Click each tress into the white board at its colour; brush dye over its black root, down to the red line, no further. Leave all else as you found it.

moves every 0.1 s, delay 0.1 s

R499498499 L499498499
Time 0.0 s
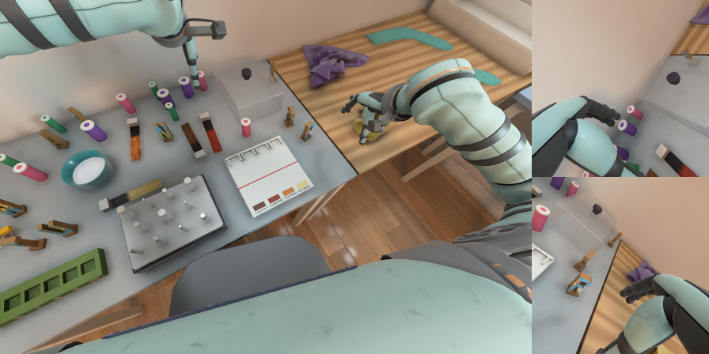C564 R558594332500600500477500597081t513490603i518589604m503590605e623577273 L464575353500600500523500403081t513510603i518411604m503410605e407530288 E486557

E510499
E534496
L499499498 E567492
E598488
E616486
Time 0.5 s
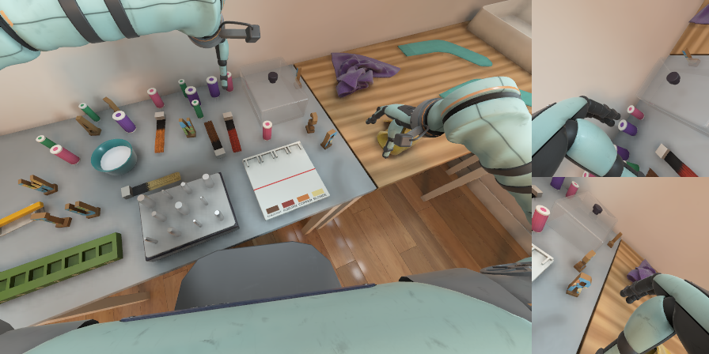C563 R574595321500600500493500600081t513490603i518589604m503590605e628578251 L485575357500600500507500400081t513510603i518411604m503410605e417530303 E496556

E616486
E599488
E567492
hold
hold
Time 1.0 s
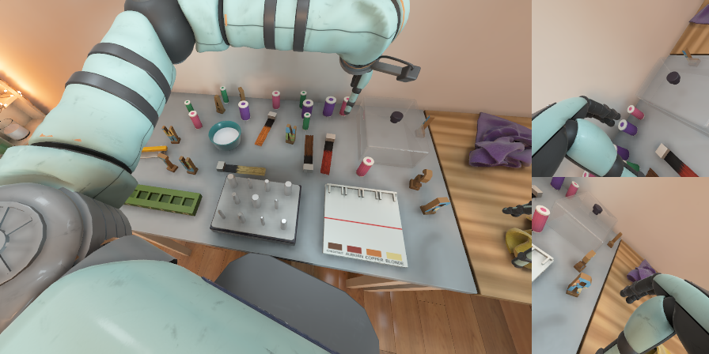C559 R607596274500600500542500591081t513490603i518589604m503590605e621579187 L546577349500600500458500409081t513510603i518411604m503410605e461531333 E525552

hold
hold
hold
hold
L500505504500499500500t500499500i500501500m500501500
L501513511500497500500t500494501i500506501m500507500
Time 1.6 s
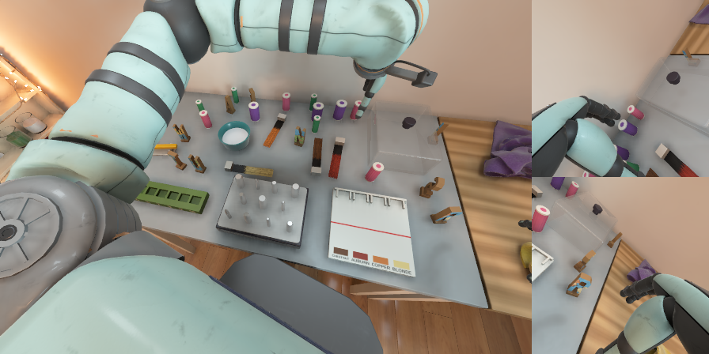C559 R609596268500600500547500588081t513490603i518589604m503590605e619579181 L552577346500600500453500412081t513510603i518411604m503411605e466531335 E528552

L502522518500495499500t500489501i500511501m500512500
L503530524500494499500t500485501i500514501m500512500
L504536528500494500500t500487500i500512500m500512500
L504539527501494500500t500489500i500511500m500512500
L502540521501494499500t500488500i500511500m500512500
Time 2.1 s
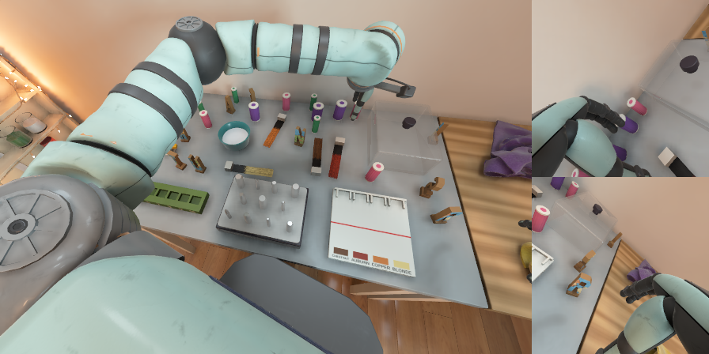C559 R609596268500600500547500588081t513490603i518589604m503590605e619579181 L555593358500600499462499407055t513494605i518427606m504426605e470541335 E528552

L501538513501495499500t500494500i500506500m500510500
L500530506t500496500i500505500m500505500
L499519501501499500500t500497500i500503500m500503500
L498509499t500497500i500504500
Lt501487498i500510498m500505499
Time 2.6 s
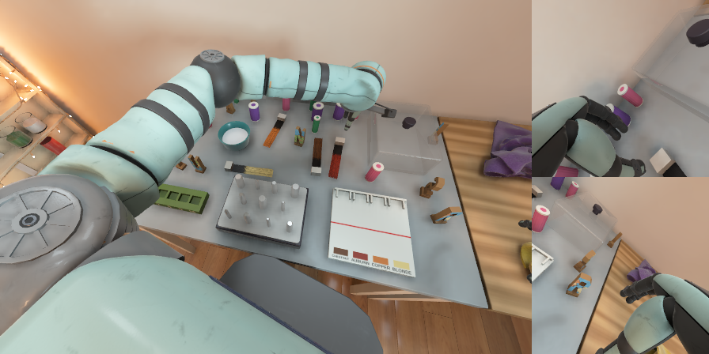C559 R609596268500600500547500588081t513490603i518589604m503590605e619579181 L556610364500600500468500405036t513485605i518437606m504437605e474552333 E528552

Lt500499500i500502500m500501500
Lt500501500i500498500
hold
Lm500499500
L498497500
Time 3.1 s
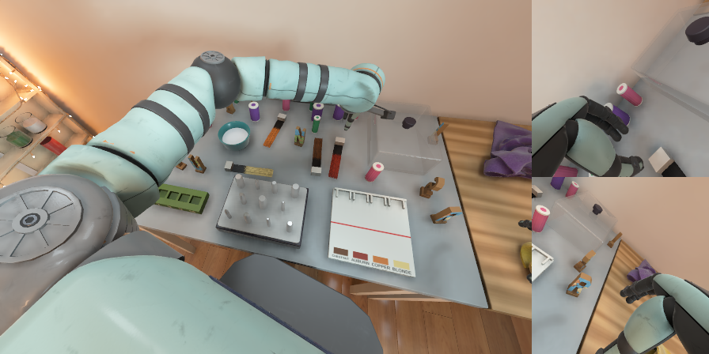C559 R609596268500600500547500588081t513490603i518589604m503590605e619579181 L556610364500600500468500405031t513483604i518439605m504439605e474552333 E528552

L498496499
L498497499
hold
hold
L499505499
L499513499
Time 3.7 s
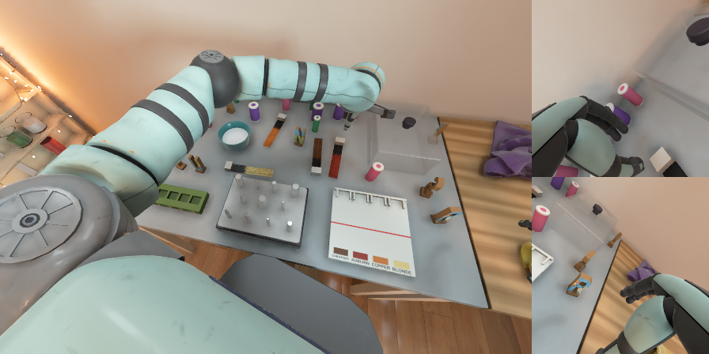C559 R609596268500600500547500588081t513490603i518589604m503590605e619579181 L555609364500600500468500405032t513483604i518438605m504438605e474552334 E528552

L499522500
L499528500
L499530499e506516495
L499529499e507515494
L499522499e506513495
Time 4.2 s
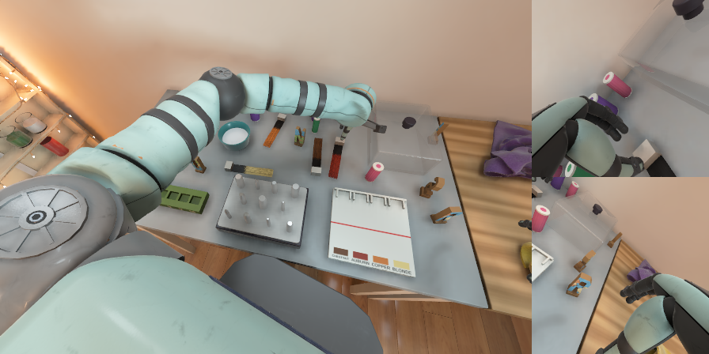C559 R609596268500600500547500588081t513490603i518589604m503590605e619579181 L556621364500600500468500405032t513483604i518438605m504438605e476559332 E528552

L498514500500499499500
L499506500
L499501499500500500500
hold
hold
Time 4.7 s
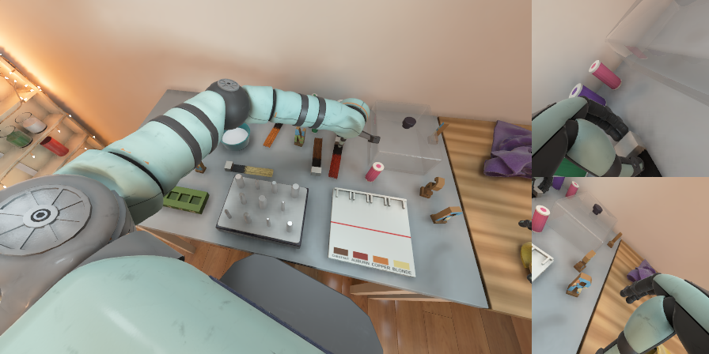C559 R609596268500600500547500588081t513490603i518589604m503590605e619579181 L556630364500600500469500405032t513483604i518438605m504438605e477563330 E528552

Lt500497500i500503500m500503500
Lt500495500i500505500m500505500
Lt500495500i500505500
Lt500495500i500505500m500505500
Lt500496500i500505500m500505500
Lt500496500i500505500m500505500
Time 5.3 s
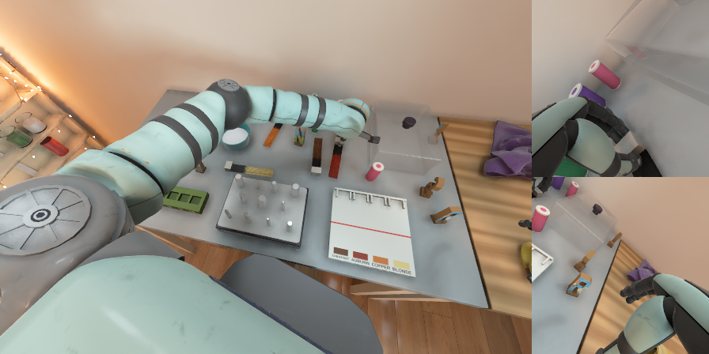C559 R609596268500600500547500588081t513490603i518589604m503590605e619579181 L556630363500600500469500405021t513478604i518444605m504444605e477563330 E528552

Lt499500500i500501500m500501500
Lt500494498i500503499m500501499
Lt501488497i500506498m500503499
Lt501484495i500509497m500504498
L499497499t501486496m500505498
L499490499t501486496i499510497m500506498
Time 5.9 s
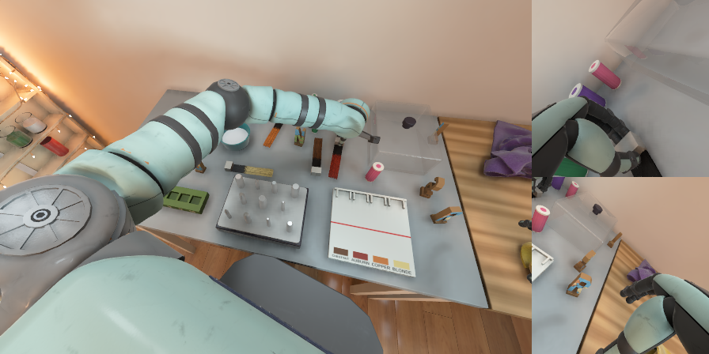C559 R609596268500600500547500588081t513490603i518589604m503590605e619579181 L556630364500600500469500405018t513476604i518446605m503445605e477563330 E528552

L498480500
L499466499
L499454499
L499449494
L499451487500499499500e496471505
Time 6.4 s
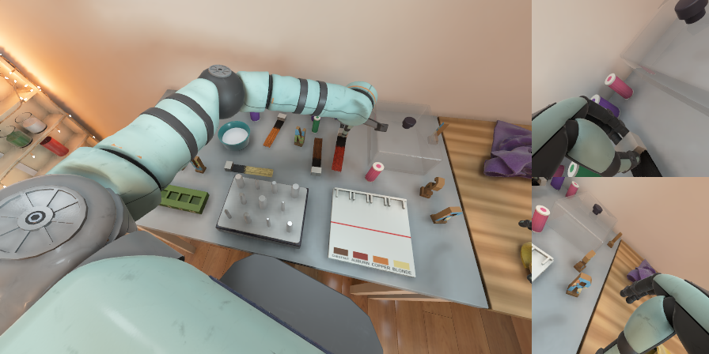C559 R609596268500600500547500588081t513490603i518589604m503590605e619579181 L556617363500600500469500405017t513476604i517446605m503446605e475556332 E528552

L500461473499499498500
L501474459499498498500
R499498499 L502487450499497497500
L503495446498497497500
L502499446498498497500
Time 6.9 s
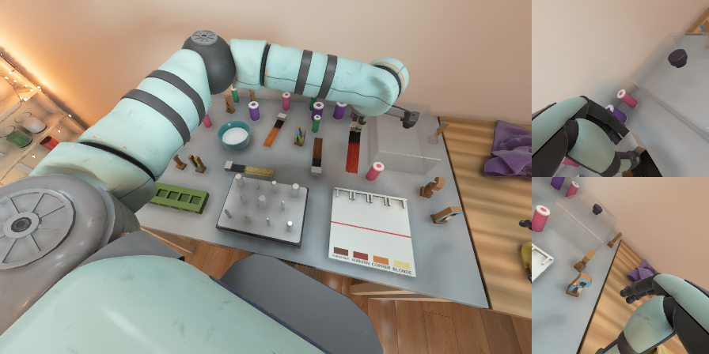C559 R609596268500600500547500588081t513490603i518589604m503590605e619579181 L557599347504600500472501404017t513476604i517446605m503446605e474545334 E528552

L502500446498498497500
L502503446498497497500
L502508449499497497500
L501522459499498498500
L501535472499499498500
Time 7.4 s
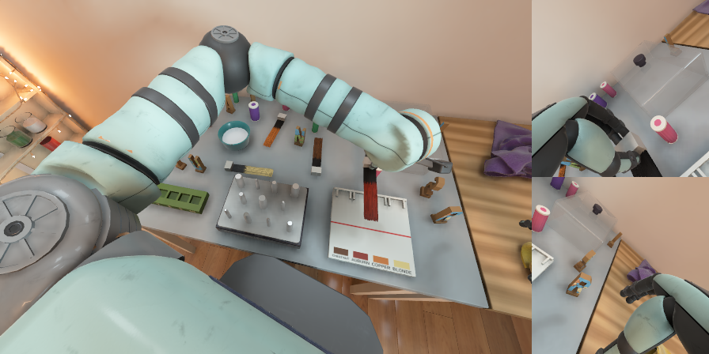C559 R609596268500600500547500588081t513490603i518589604m503590605e619579181 L559601318511599498476501403017t513476604i517446605m503446605e483543330 E528552

L500540486
L499538495
L498530499
L498520500
L499509499
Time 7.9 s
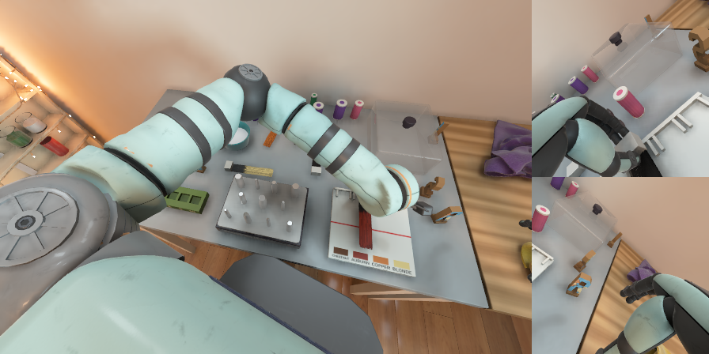C559 R609596268500600500547500588081t513490603i518589604m503590605e619579181 L559621310512599497477500403017t513476604i517446605m503446605e488556327 E528552

hold
hold
hold
L498501500499500501500
L499503500499500502500
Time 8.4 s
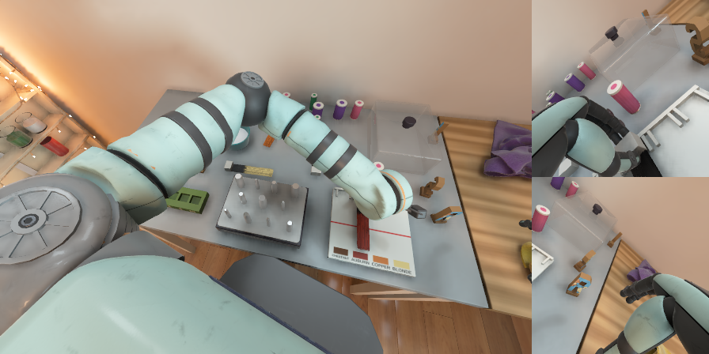C559 R609596268500600500547500588081t513490603i518589604m503590605e619579181 L559624310512599497477500403017t513476604i517446605m503446605e488558326 E528552

L498502500500500503500
L497500500501500503500
L499500499501500507500
L501501499502500510500
L502501500502500507500
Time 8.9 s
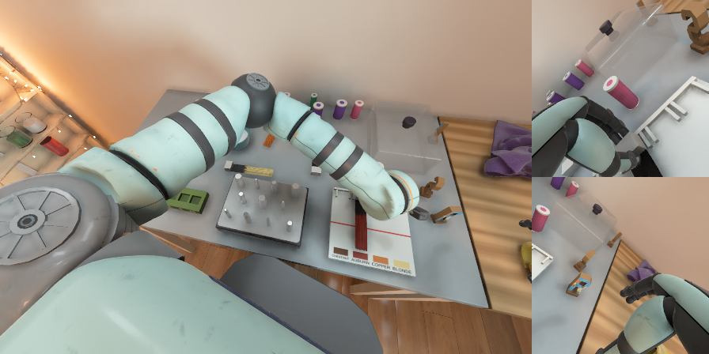C559 R609596268500600500547500588081t513490603i518589604m503590605e619579181 L559625311504600498477499403017t513476604i517447605m503446605e490557325 E528552

L501500501
L500500501
hold
hold
hold
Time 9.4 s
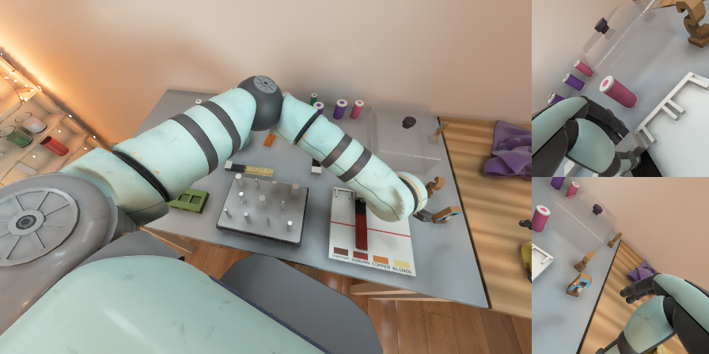C559 R609596268500600500547500588081t513490603i518589604m503590605e619579181 L560626311498600499477499403017t513476604i517447605m503446605e493557323 E528552

Lt501489497i500507498m500504499
Lt500496499i500502499m500501499
Lt500501500i500499500m500499500
Lt500501500i500498500m500498500
Lt500501500i500498500m500498500
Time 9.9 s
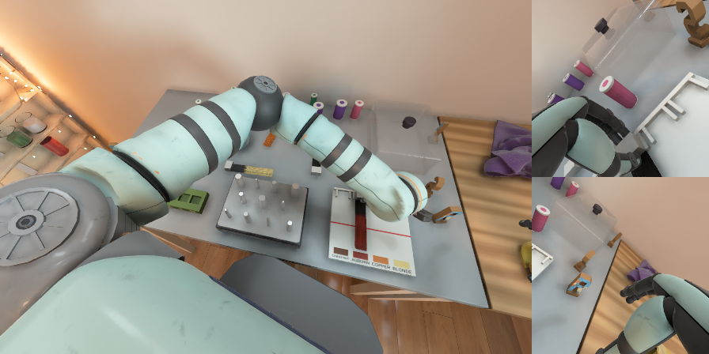C559 R609596268500600500547500588081t513490603i518589604m503590605e619579181 L560626311498600499477499403020t513478605i517446605m503446605e493557323 E528552

Lt500502500i500497500m500497500
Lt501505500i500494500m500494500
Lt501509500i500491500m500491500
Lt500506500
hold
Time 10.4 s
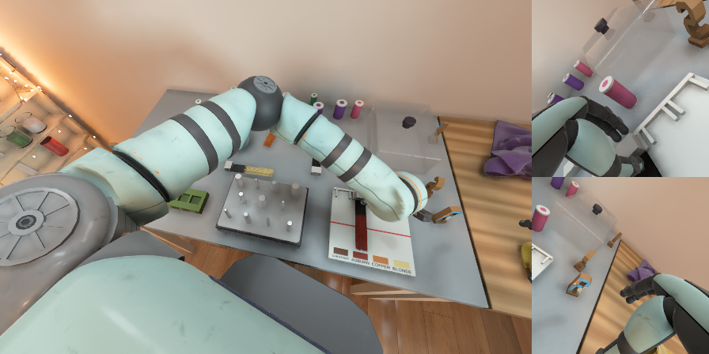C559 R609596268500600500547500588081t513490603i518589604m503590605e619579181 L560626311498600499477499403034t513485605i518438605m503438605e493557323 E528552

hold
hold
L499497499
L498491499
L498486498500500499500
L497488494501500498500
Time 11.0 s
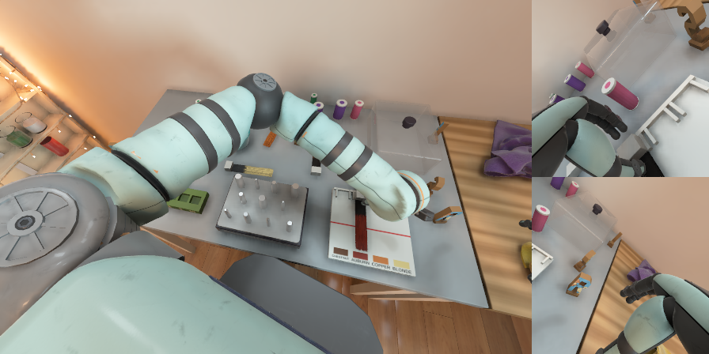C559 R609596268500600500547500588081t513490603i518589604m503590605e619579181 L560624311499600499477499403039t513486605i518435605m503435605e493556323 E528552

L496492490
L496496486
L496500485
L496504490
L498506496
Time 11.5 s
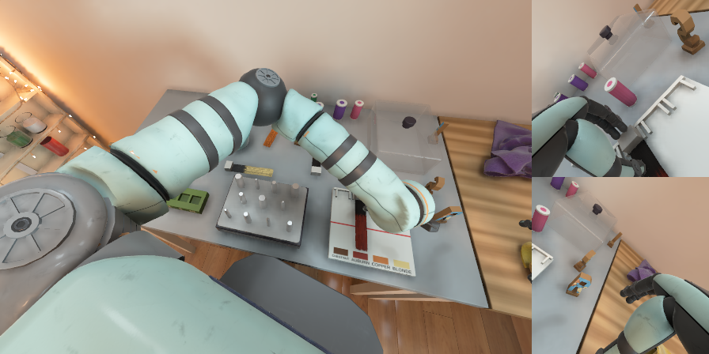C559 R609596268500600500547500588081t513490603i518589604m503590605e619579181 L558622305500600500477500403039t513486605i518435605m503435605e495554323 E528552

L499507499
L498508500
L498511500
L499512500i500499501
L498512500m501498502
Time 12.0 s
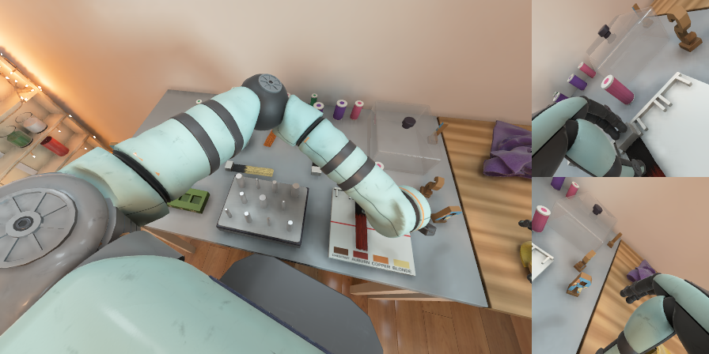C558 R610596268500600500547500588081t513490603i518589604m503590605e619579182 L559624305501600502477502403038t513486605i517436604m503436604e496556323 E528552

L498511500
L498506500i501498502
L498500499i501497502
L499493500m501497502
L499487500
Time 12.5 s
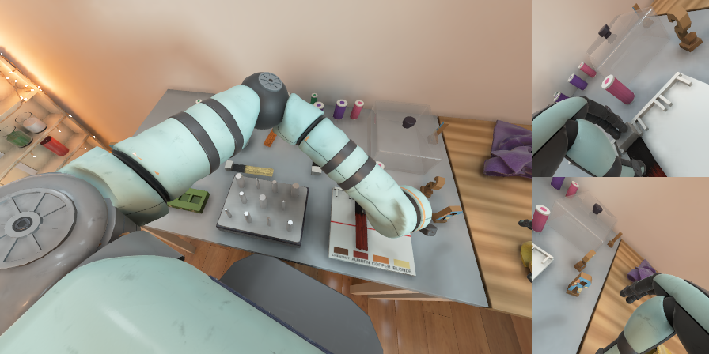C559 R610596268500600500547500588081t513490603i518589604m503590605e619579182 L558623305500600501477501403039t513487605i518435606m504435606e495555322 E528552

L498488499i500500499m499500500
Lm499501499
L498497499i499501499
hold
L499497500t500497500i500503500m500503500
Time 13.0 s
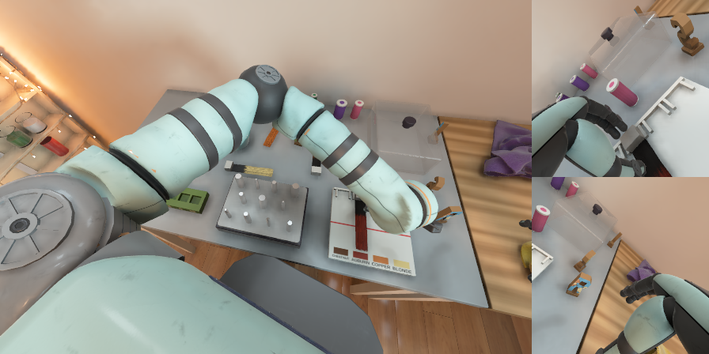C559 R609596268500600500547500588081t513490603i518589604m503590605e619579181 L558620305500600500477500403039t513487605i518435605m503435605e495553323 E528552

L499491500t500496500i500502500m500502500
L499481500500501500500t501491499i500505499m500503499
L498469500t500499500i500501500m500501500
L496460503500501500500t500495499i500504499m500503499
L490461515500502500500t499503500i500499500m500501500
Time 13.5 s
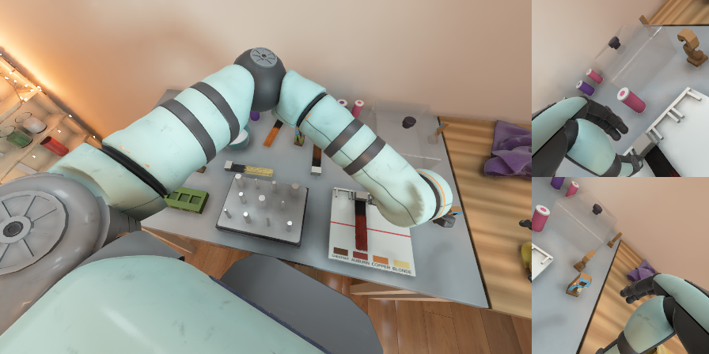C559 R609596268500600500547500588081t513490603i518589604m503590605e619579181 L558610305500600500476500403031t513481604i518439605m503437605e494547324 E528552

L484468528500503500500
L478481537i500498501
L475492543500502500500
L474498544500502500500
L474499544500502500500
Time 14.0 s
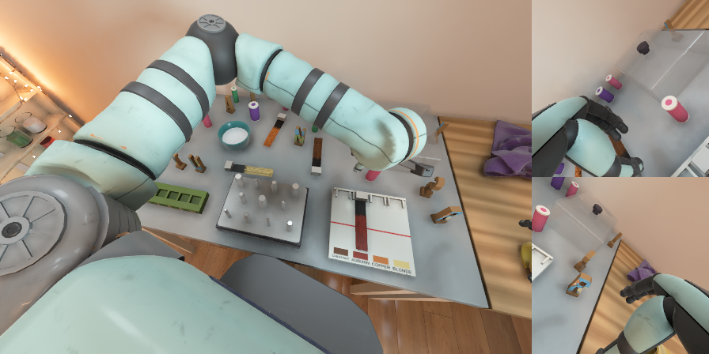C559 R609596268500600500547500588081t513490603i518589604m503590605e619579181 L548599323500600500472500404033t512483604i518438605m503439605e478540332 E528552

L474498544501502500500
L474498544501502500500
L474499544500502500500
L474499544500502500500
L474499544
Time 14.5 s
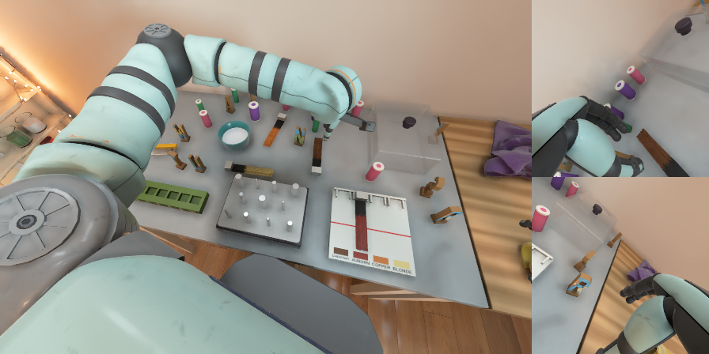C559 R609596268500600500547500588081t513490603i518589604m503590605e619579181 L535599347500600500468500405033t512484604i518438606m503439605e455543338 E528552

L474499544501502500500
L475499543
L475499544500502500500
L474498544500502500500
L474499544501502499500
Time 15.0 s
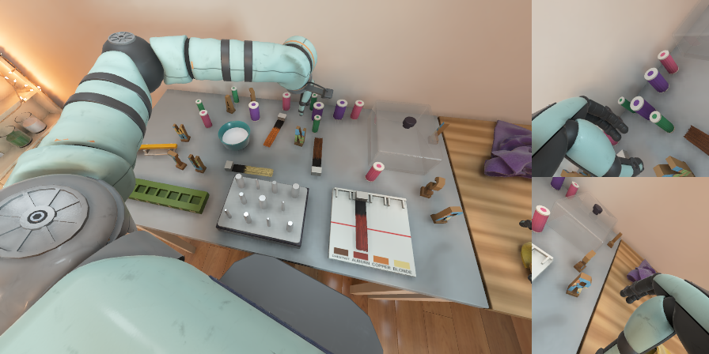C559 R609596268500600500547500588081t513490603i518589604m503590605e619579181 L521599372500600499465499407033t512484604i518438606m503439605e440545337 E528552

L475500543501502499500
L475503542501502500500
L480512534501503500500
L485521524500503500500
L492522512500502500500
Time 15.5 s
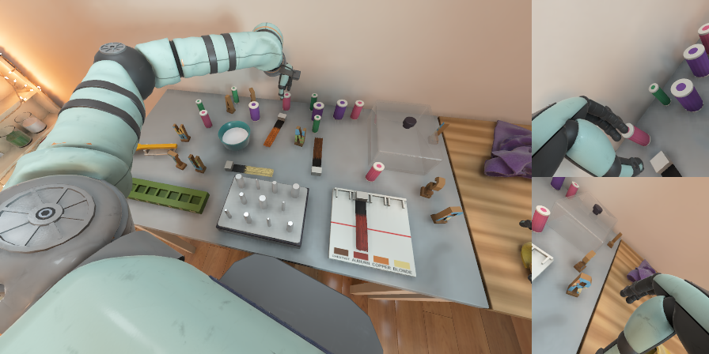C559 R609596268500600500547500588081t513490603i518589604m503590605e619579181 L509603394500600500460500408033t512484604i518438606m503438605e435548336 E528552

L498517503501501500500
L500508499
hold
hold
L499499499
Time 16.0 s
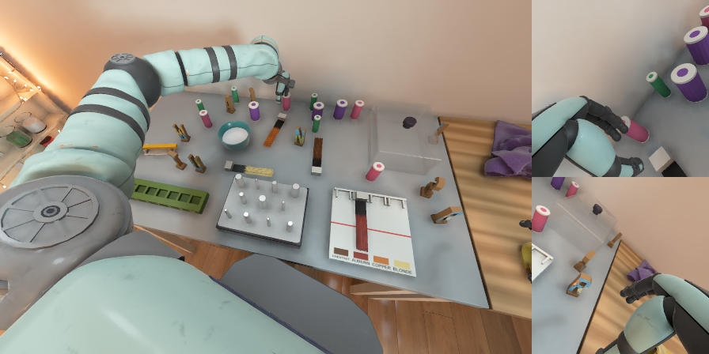C559 R609596268500600500547500588081t513490603i518589604m503590605e619579181 L508610396500600500459500409033t512484604i518438606m503439605e435552336 E528552

L499500499
L500505499
L500512499
L500520499
L500527499
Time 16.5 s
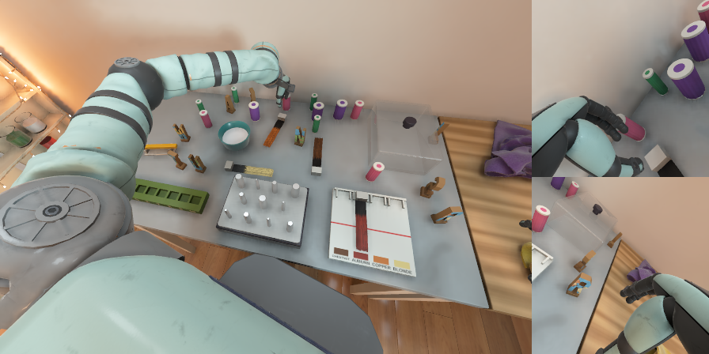C559 R609596268500600500547500588081t513490603i518589604m503590605e619579181 L508614396500600500459500409033t512484604i518438606m503438605e436554336 E528552

L500529499
L499528498
L500522498
L499515499e507506499
L500506499
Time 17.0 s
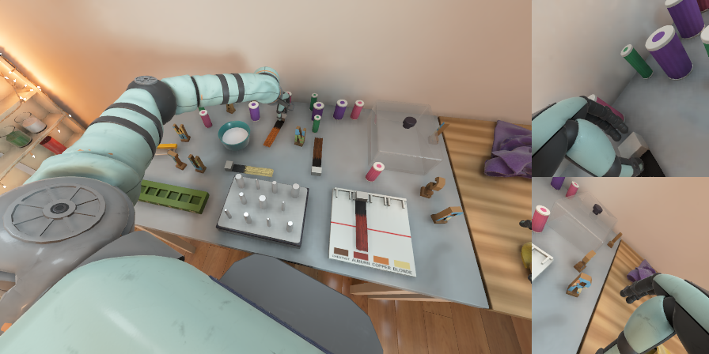C559 R609596268500600500547500588081t513490603i518589604m503590605e619579181 L508629395500600500459500409033t512484604i518438606m503439605e439562335 E528552

L499500499
hold
hold
Lt500497500i500504499m500502500
Lt500495500i500506499m500504500
Li500505500m500504500
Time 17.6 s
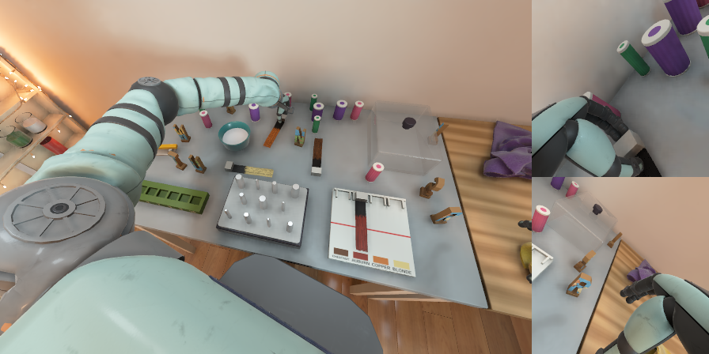C559 R610596268500600500547500588081t513490603i518589604m503590605e619579181 L508631396500600500459500409030t512482604i518440605m503439605e440563335 E528552

Lt500496500i500503500m500504500
Lt500497500i500503500m500504500
Lt500497500i500504500m500504500
Lt500496500i500504500m500504500
Lt500501500i500502500m500499500
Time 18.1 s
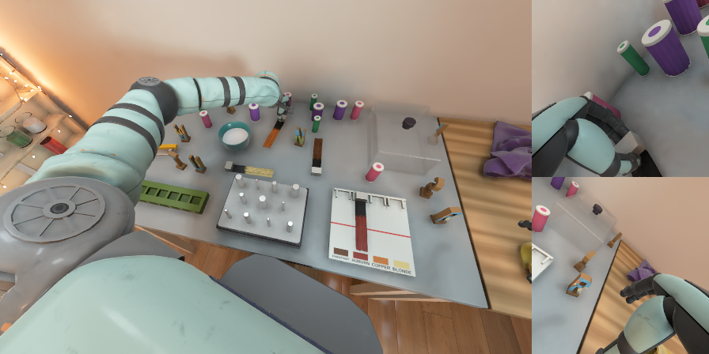C559 R610596268500600500547500588081t513490603i518589604m503590605e619579181 L508630396500600500459500409020t513478604i518445605m503445605e440563335 E528552

Lt500495499i500502499m500501499
Lt501489497i500505498m500503499
L500497499t502484495i500508497m500505498
L500490499t501486496
L499480500i499509497m500505498
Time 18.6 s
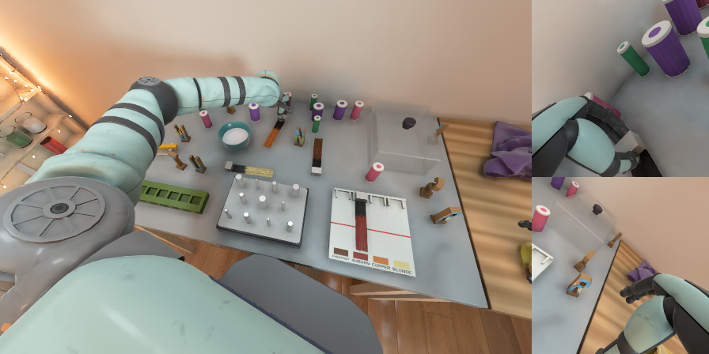C559 R610596268500600500547500588081t513490603i518589604m503590605e619579181 L509630396500600500459500409017t513476604i518446605m503445605e440562335 E528552

L499467499i499509498
L500457498
L502451496
L505450491
L513460479499499499500
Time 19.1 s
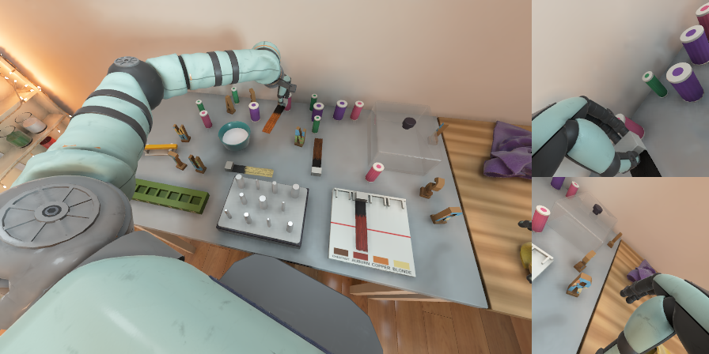C559 R610596268500600500547500588081t513490603i518589604m503590605e619579181 L509610395500600501459501409017t513476604i518446605m503446605e436553336 E528552

L522472467499498499500
L527485461499498499500
L529494458499497498500e515495503
L529498457499497498500
L529499457499498499500
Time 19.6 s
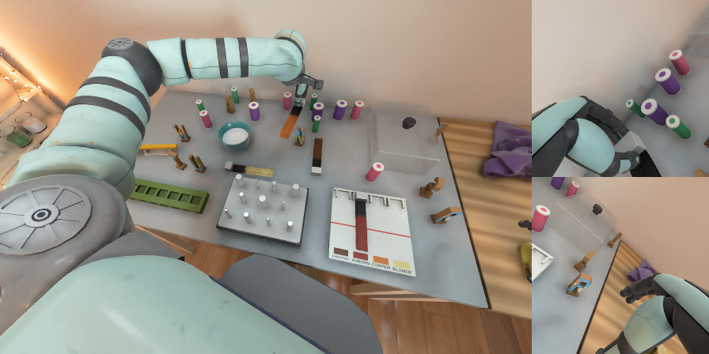C559 R610596268500600500547500588081t513490603i518589604m503590605e619579181 L521600378503600500462501407017t513476604i518446605m503446605e439547337 E528552

L530499457499498499500
L530499457499497498500
L529499457499497498500
L529498457499498498500
L529498457499498498500
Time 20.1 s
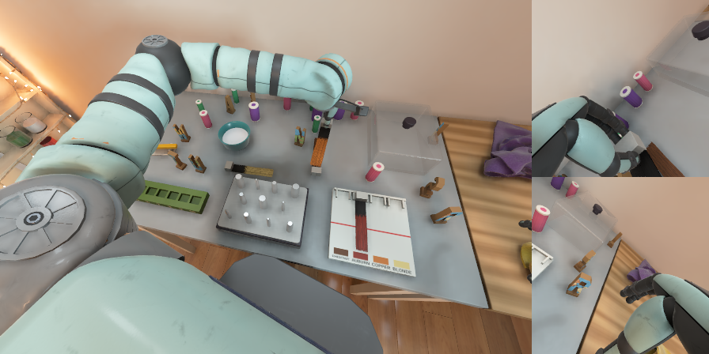C559 R609596268500600500547500588081t513490603i518589604m503590605e619579181 L539600352506600499468501405017t512476604i518446605m503446605e452547338 E528552

L529498457499497498500
L528499457499497499500
L529499457499497499500e541495490
L529498457499498498500
L528499457499498498500
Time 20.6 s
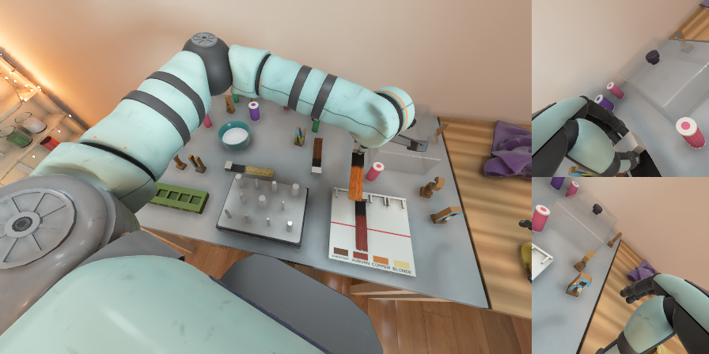C559 R609596268500600500547500588081t513490603i518589604m503590605e619579181 L556599329509600498473500404017t512476604i518446605m503446605e473546334 E528552

L528502458499497498500
L526509461499497498500
L520522469
L512535480500499499500
L505539490
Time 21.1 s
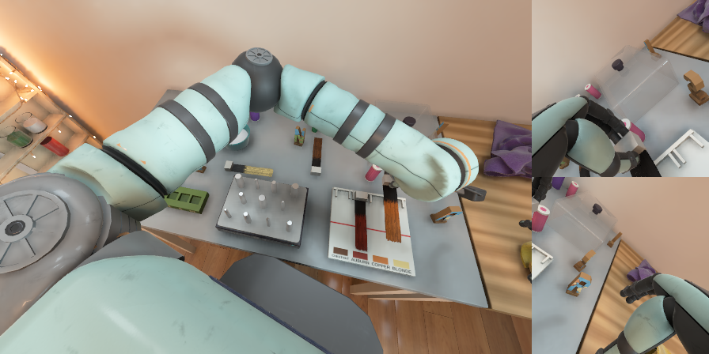C559 R609596268500600500547500588081t513490603i518589604m503590605e619579181 L569607309511599497477500403017t512476604i518446605m503446605e493548324 E528552

L500537497
L498529500
L499519500
L499508499
hold
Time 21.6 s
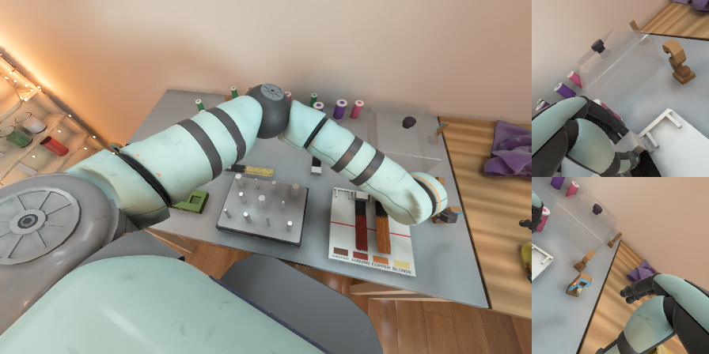C559 R609596268500600500547500588081t513490603i518589604m503590605e619579181 L571624308511599497477500403017t512476604i518446605m503446605e496560320 E528552

hold
hold
L497499501501499498500
L496500501501498497500
L497502500
L498503500
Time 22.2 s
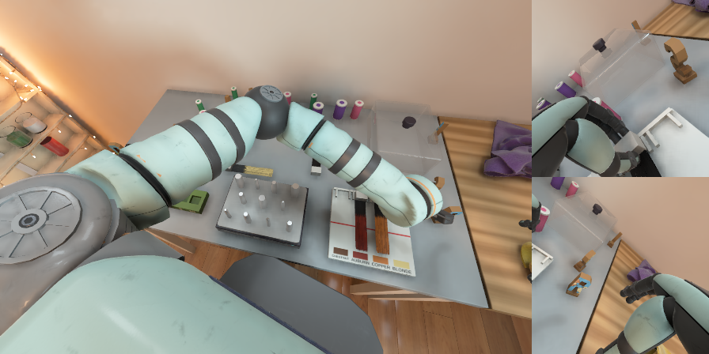C559 R609596268500600500547500588081t513490603i518589604m503590605e619579181 L570624308514599498478501402017t512476604i518446605m503446605e496560320 E528552

L497502500
L497500500501500502500
L499500500502500507500
L501501500502500511500
L501501500
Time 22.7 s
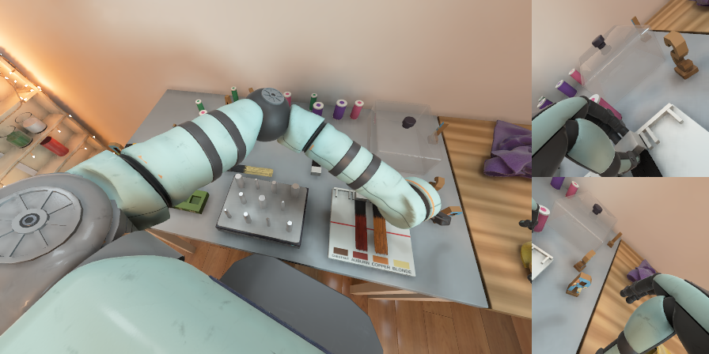C559 R609596268500600500547500588081t513490603i518589604m503590605e619579181 L570626308510600499479501402017t513476604i518446605m503446605e497561319 E528552

L501501501501500503500
hold
hold
hold
Lt500489498i500506498m500503500
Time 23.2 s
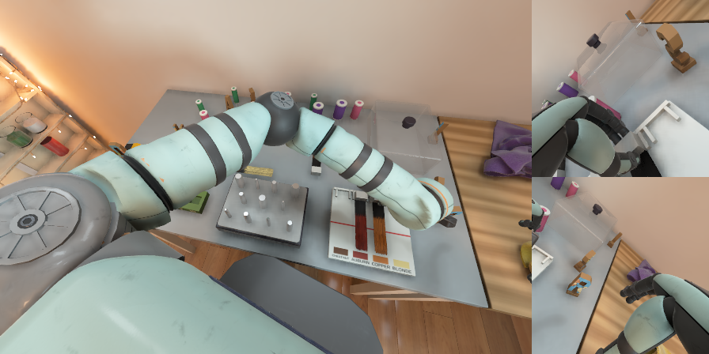C559 R609596268500600500547500588081t513490603i518589604m503590605e619579181 L570626309502600501479501402017t513477604i518447605m503446604e500561317 E528552

Lt500496499i500502499m500501500
Lt500501500i500499500m500499500
Li500498500m500498499
Lt500501500i500498501m500497500
Lt500501500i500497500m500497500
Lt500505500i500493500m500494501
Lt500508500i500491500m500492501
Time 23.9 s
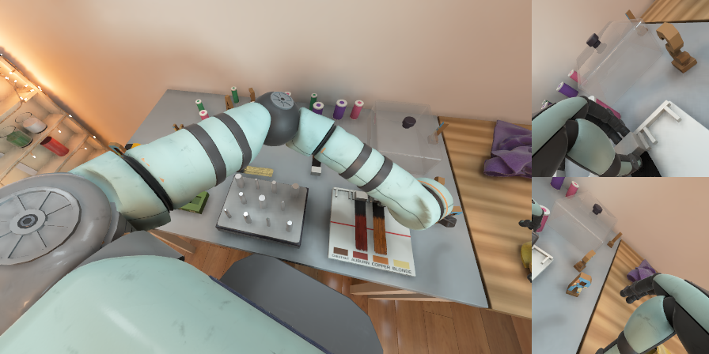C559 R609596268500600500547500588081t513490603i518589604m503590605e619579181 L570627309502600501479501402023t512480605i518445605m503444604e500561317 E528552

Li500492500
Lt500504500
Lt500501500m500498500
hold
L499497499
L499491499
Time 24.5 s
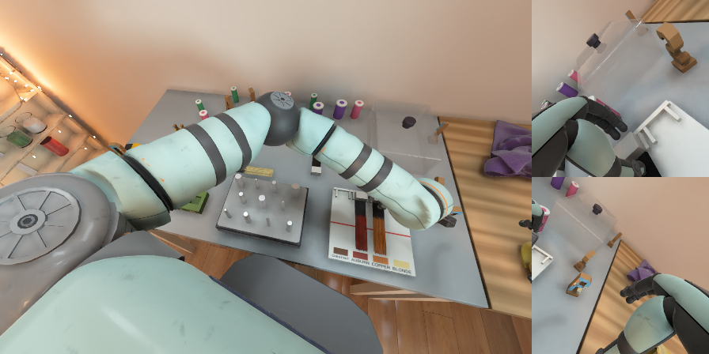C559 R609596268500600500547500588081t513490603i518589604m503590605e619579181 L570627309502600501479501402039t512487605i518435605m503436605e500561317 E528552

L499485497499500501500
L498486494
L497490490500501501500
L496496486500501501500
L495501485
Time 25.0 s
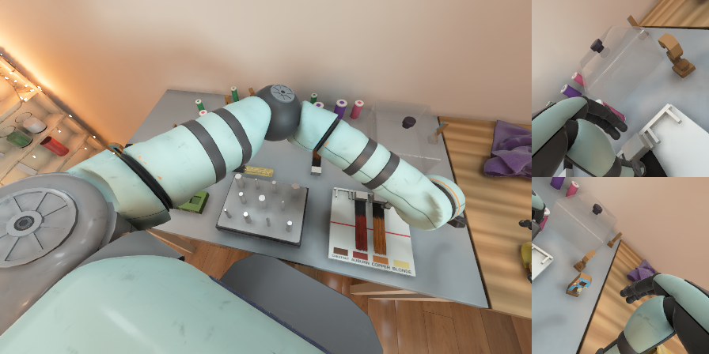C559 R609596268500600500547500588081t513490603i518589604m503590605e619579181 L570622306501600500478501402039t512487605i518435605m503435605e500558317 E528552

L497504490
L498505496
L499507500
L499508500
L498511500
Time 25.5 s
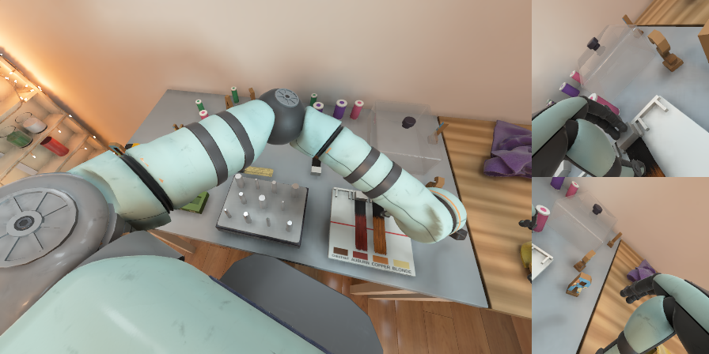C559 R609596268500600500547500588081t513490603i518589604m503590605e619579181 L569624302500600501478501403039t512487605i518435605m503436605e502559316 E528552

L498512500m501498501
L498512500i500498501
Lm501497502
L498506499
L498500499i500497502m500496503
